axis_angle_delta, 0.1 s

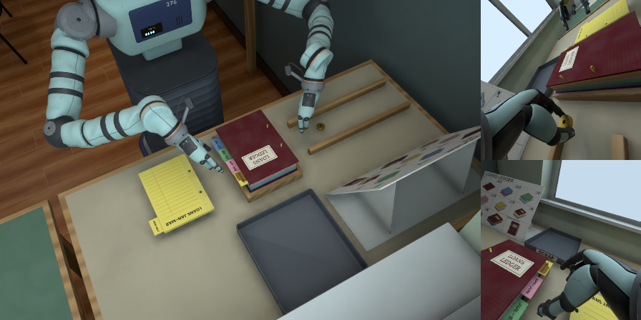R 561 -57 906, 0 50 -87, 100 0 0, 45, tips 13 0 105, 13 79 105, 5 36 62. L 547 238 852, 0 0 -100, -77 63 0, 11, tips 13 -23 104, 13 -57 105, 5 -37 53. Base. Camera 1161 -244 1809, -52 23 -83, 47 88 -5

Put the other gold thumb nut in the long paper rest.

right position: 0.0 0.0 0.0; gripper: 4.6; thumb: 0.0 0.0 0.0; index: 0.0 0.0 0.0; middle: -0.1 0.0 0.0
left position: -0.7 1.7 -3.6; rotation: 0.04 0.10 -0.99 5.0; gripper: 0.0; thumb: 0.1 -1.3 -0.4; index: 0.2 1.3 -0.4; middle: 0.0 -0.1 0.0
base: 0.0 0.0 0.0
